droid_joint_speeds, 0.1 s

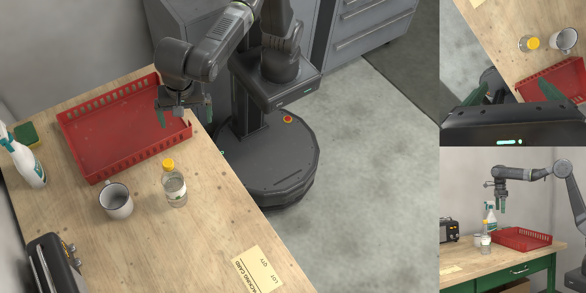R joints 56 33 52 0 94 148, 322 -497 1189, 0 0 -100, -40 -92 0, 110. Torso joints 465. Camera 976 -721 2083, -50 24 -83, 50 87 -5

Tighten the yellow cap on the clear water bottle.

done
